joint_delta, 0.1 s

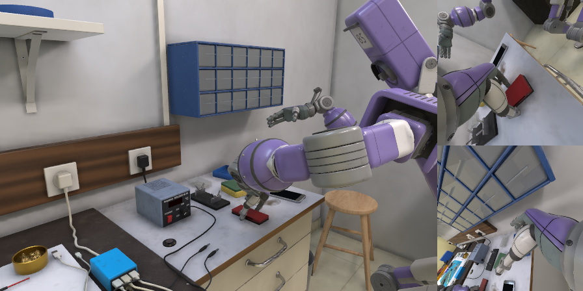R joints 78 27 -10 103 -103 72 -120, 592 -75 985, -10 95 -29, 99 7 -11, 96, tips 15 -12 123, 21 106 124, 4 106 125, -13 107 122. L joints 53 93 -36 114 -56 42 83, 438 319 760, 39 0 -92, 0 100 0, 37, tips 15 -11 125, 15 -82 126, 6 -43 74, -10 -40 66. Torso joints 267. Camera -75 975 1180, 68 -69 -24, -71 -70 -1

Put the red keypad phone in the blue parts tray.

L500500500500500500500495t500497500i500505500m500500500r500500500
